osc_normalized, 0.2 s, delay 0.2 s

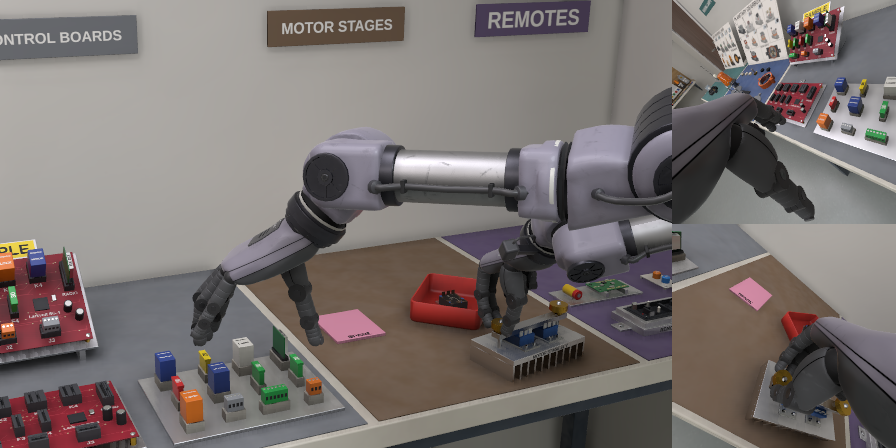R 365 -327 933, 0 0 -100, 58 -81 0, 17, tips 14 31 124, 22 62 124, 5 64 124, -12 42 56, -28 39 51. L 623 -17 1036, 0 0 -100, -100 0 0, 96, tips 15 12 123, 26 -105 124, 5 -106 125, -16 -106 122, -40 -102 103. Base. Camera 385 926 1483, 16 -94 -32, -99 -17 2

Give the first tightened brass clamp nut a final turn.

[0.001, 0.000, -0.002, 0.006, 0.012, -0.086, 0.95, 0.000, 0.000, 0.000, 0.000, 0.000, 0.000, 0.000, 0.000, 0.000, 0.000, 0.000, 0.000, 0.000, 0.000, 0.000, 0.000, 0.000, 0.000, 0.000, 0.000, 0.000, -1.00, 0.000, 0.000, 0.000, 0.000, 0.000, 0.000, 0.000, 0.000, 0.000, 0.000, 0.000, 0.000, 0.000, 0.000, 0.000, 0.000, 0.000, 0.000]
